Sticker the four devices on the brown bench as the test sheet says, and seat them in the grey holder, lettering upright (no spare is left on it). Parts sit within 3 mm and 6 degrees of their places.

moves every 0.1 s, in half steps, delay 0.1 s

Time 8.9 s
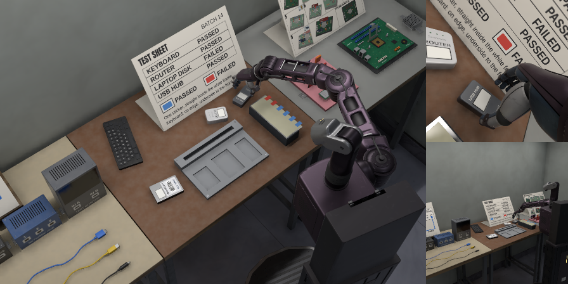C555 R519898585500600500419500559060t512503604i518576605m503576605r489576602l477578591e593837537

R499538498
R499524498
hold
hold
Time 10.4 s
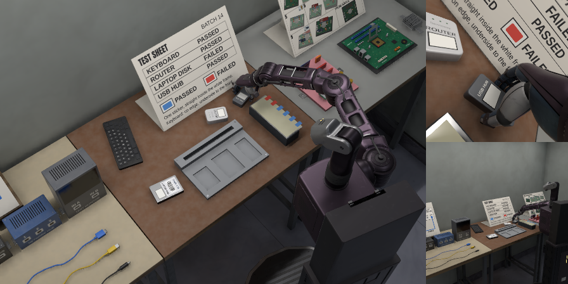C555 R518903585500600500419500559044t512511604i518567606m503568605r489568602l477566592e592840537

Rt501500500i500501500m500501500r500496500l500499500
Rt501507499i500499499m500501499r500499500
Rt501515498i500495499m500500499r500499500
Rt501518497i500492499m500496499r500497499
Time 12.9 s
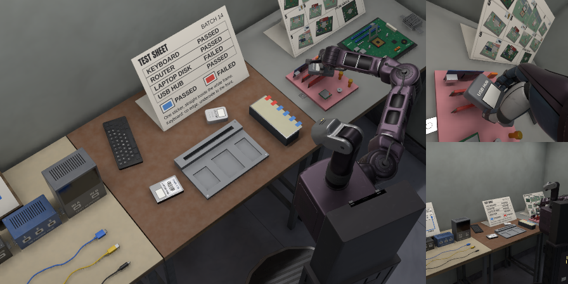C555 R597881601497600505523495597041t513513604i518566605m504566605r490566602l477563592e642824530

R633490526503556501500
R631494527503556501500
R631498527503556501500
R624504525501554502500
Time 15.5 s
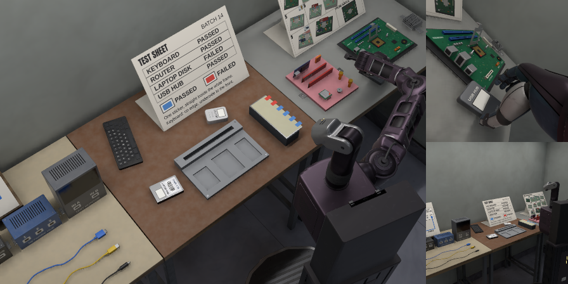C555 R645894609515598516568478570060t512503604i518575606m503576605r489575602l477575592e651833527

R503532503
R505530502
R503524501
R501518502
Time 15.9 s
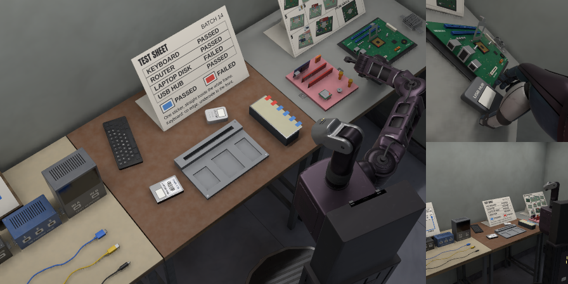C555 R646899610515598516568478570060t513503604i518575606m503576605r489575602l477575592e650837528

R500510500
hold
hold
hold
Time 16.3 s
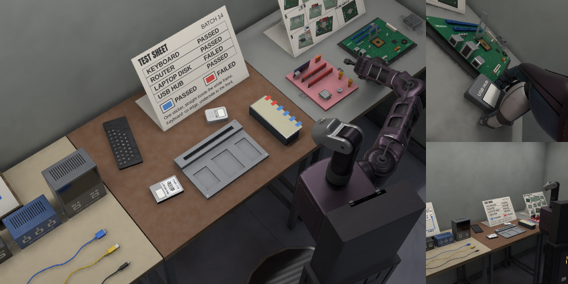C555 R646901610515598516568478570060t513503604i518575606m503576605r489575602l477575592e649838528

Rt500503500i500499500m500498500r500497500l499500500
Rt500512500i500489500m500488500r500488500l500489500
Rt500512500r500488500
Rt500511500i500489500m500488500r500488500l500491499
Rt500501500i500501500m500501500r500499500l499499499
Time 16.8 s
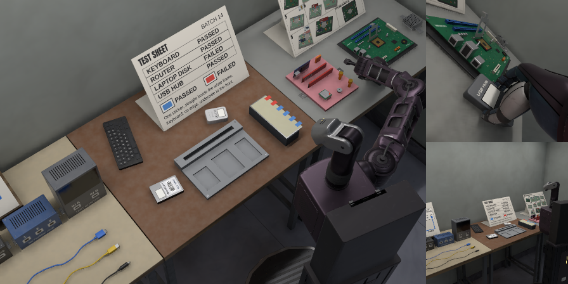C555 R646901610515598516568478570043t513511605i518566606m503566606r489565602l477564592e649838528

Rt500508499i500499499m500500499r500499500
Rt501516498i500496499m500499499r501498500l500501500
Rt501518497i500492499m500496499r501498499
Rt500519497i500490499m500493499r501497499l500499500
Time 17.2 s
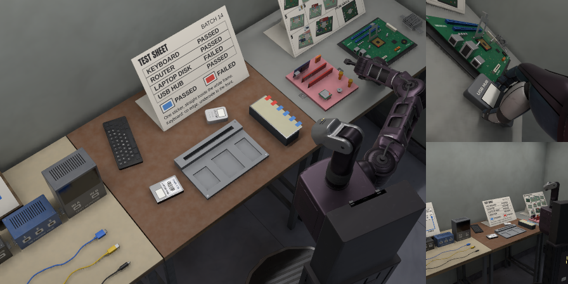C555 R646902610515598516568478570042t513513605i518567605m503567605r489566603l477565591e649838528

Ri500489499l500497500
Rm500493499
hold
Rt500519496r500498500
hold
R499494498
R499478498
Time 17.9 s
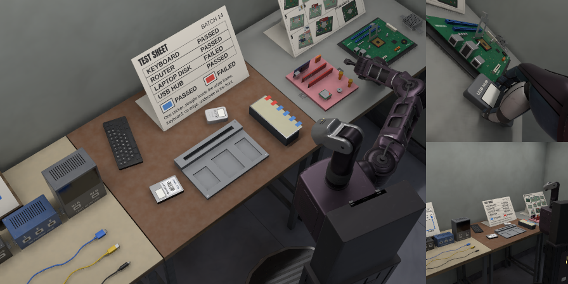C555 R646901610515598516568478570041t513513605i518567605m503566605r490566602l477562591e649838528

R497460499
R494444500499502504500
R488440502497506510500
R482440504495512517500
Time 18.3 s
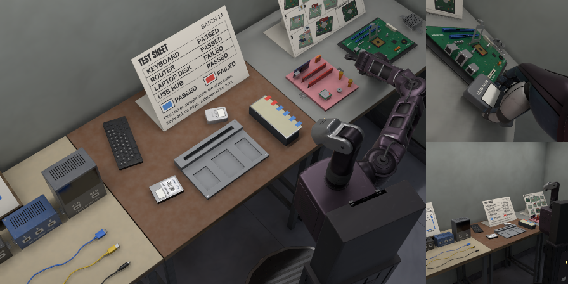C555 R645893610513598515569480569041t513513605i518567605m503566605r489566602l477562591e650834527

R479444508492516520500
R479450508491516522500
R482460504492512518500t499518497
R488476502495508510500
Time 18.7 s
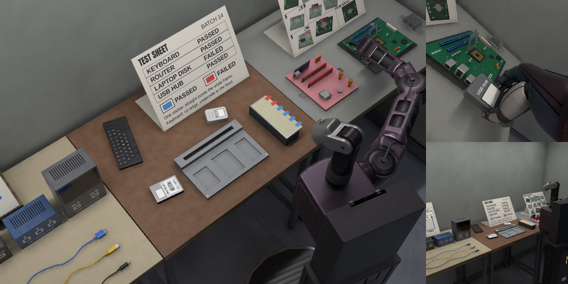C555 R641884612501600510577493563041t513513605i518567605m503566605r489566602l477562591e647831529

hold
hold
hold
B500501500
R499498496 B499505500
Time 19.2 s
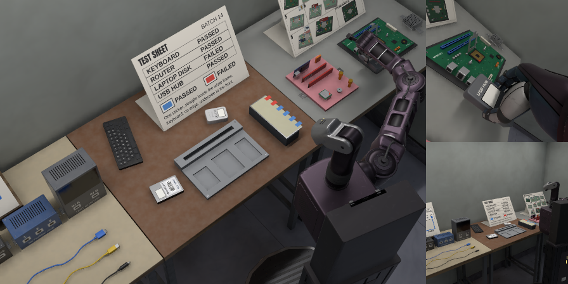C555 R641883612499600509579495562041t512513605i518566605m503566605r489566602l477562591e646831530

B498511500
B496519500
B494527500
B492535500
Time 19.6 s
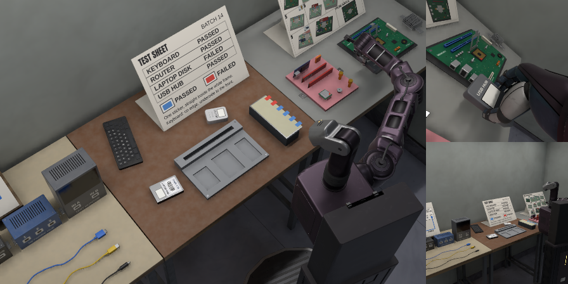C555 R636883609499600509579495562041t512513605i518566605m503566605r489566602l477562591e640830525

B491542500
B491548500
B490554499
B488559499
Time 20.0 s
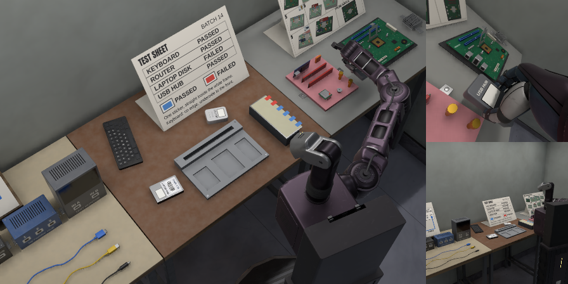C555 R622883599499600509579495562041t512513605i518566605m503566605r489566602l477562591e624830514

B486564500
B486568500
B486571500
B485572499
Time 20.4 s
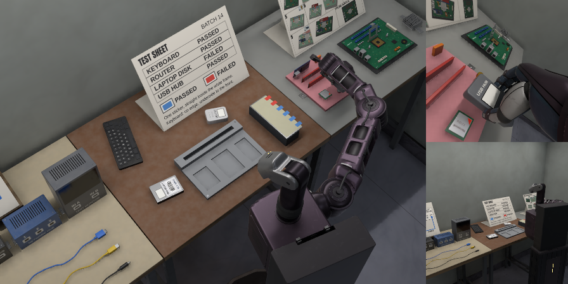C555 R597883581499600509579495562041t512513605i518566605m503566605r489566602l477562591e602830498

B484575500
B484576500
B485575500
Rt501519497m501493499 B485575499
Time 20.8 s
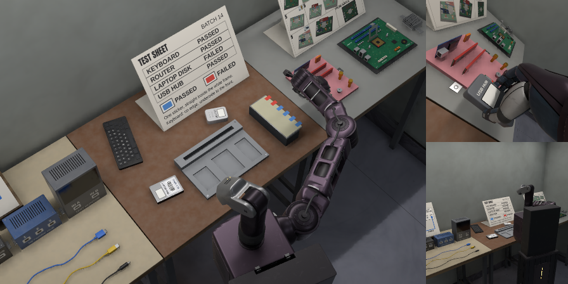C555 R575883565499600509579495562041t512513605i518566605m503566605r489566602l477562591e576831480

B486572499
R501500497501500502500 B486569500
B486565500
B487562500
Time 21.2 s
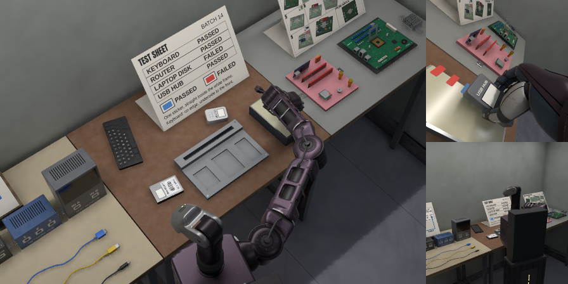C555 R550883548499600509579495561041t513513605i518566605m504566606r489566602l477562591e553831463

B488558499
B490551500
B491545500
B492539500
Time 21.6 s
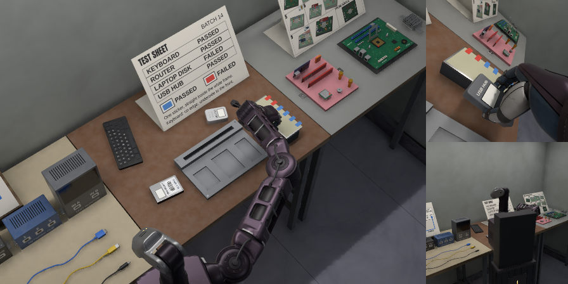C555 R531883534499600509579495561041t513513605i518566605m504566606r489566602l477562591e535831451

B493532499
B495525500
B497518500
B498509500
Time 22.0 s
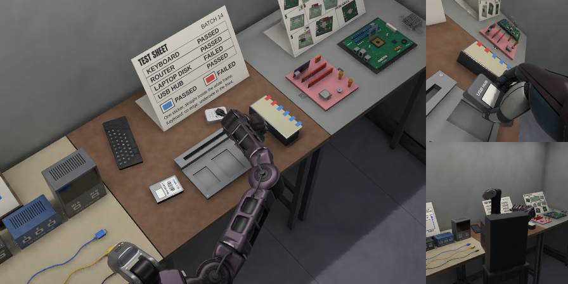C555 R521883527499600509579495561041t513513605i518566605m504566606r489566602l477562591e526831444

hold
hold
hold
hold
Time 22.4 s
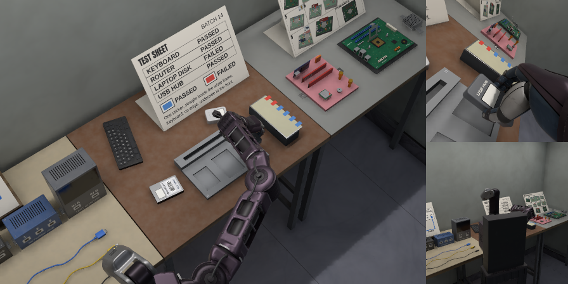C555 R521883526498600509579496561041t513513605i518566605m504566606r489566602l477562591e525831444

hold
hold
hold
R500512494500498500500t502519496
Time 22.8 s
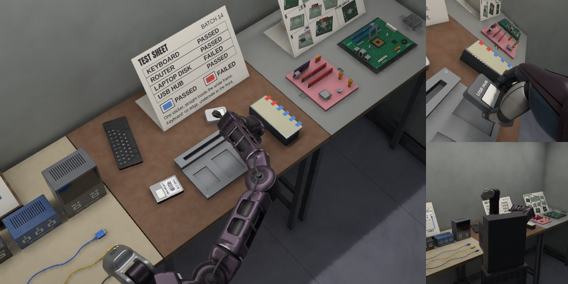C555 R520883526499600509579496561041t513513605i518566605m504566606r489566602l477562591e525831444

R501528491502496499500
R502546489503494501500
R502554489503494501500
R501550491
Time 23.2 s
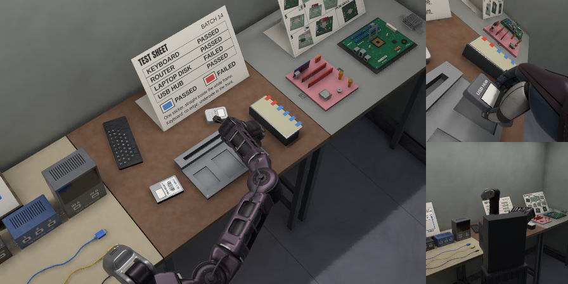C555 R521891525498599510577495564041t514513605i518566605m504566606r490566602l477562591e527834443

R500538494500498500500
R499520496
hold
hold
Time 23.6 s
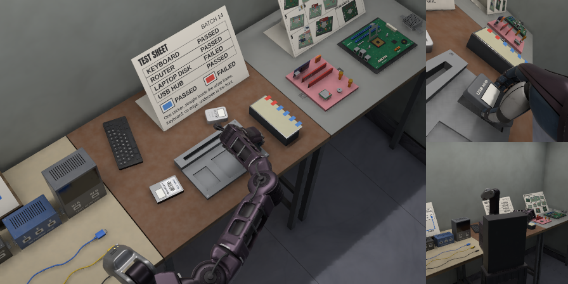C555 R521896525498599510576495564041t514513605i518566605m504566606r490566602l477562591e527836443

hold
R499500498
R499504498502498499500t499519496r500497500
R499510496
R499512496503498501500
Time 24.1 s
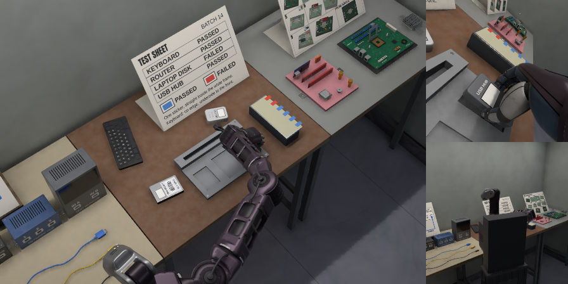C555 R521897525498599510576495565041t513513605i518566605m504566606r489566602l477562591e527836443

R499510496
R501506496
R500504489
R500502489
